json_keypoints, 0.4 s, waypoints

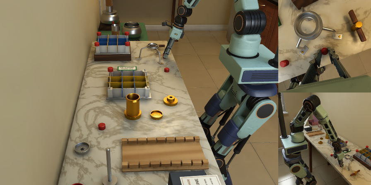R 329 -380 29, 31 -4 -95, -15 -99 0, 28. Base. Camera 611 1157 704, -6 -85 -53, -100 7 1
{"arm": {"points": [291.8, -375.3, 143.1, 332.6, -356.9, 29.2, 325.7, -404.0, 29.1]}, "base": [0.0, 0.0, 0.000]}

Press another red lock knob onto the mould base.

{"arm": {"points": [291.4, -374.3, 166.0, 330.3, -369.6, 52.1, 327.4, -389.4, 52.1]}, "base": [-0.1, -0.2, 0.000]}
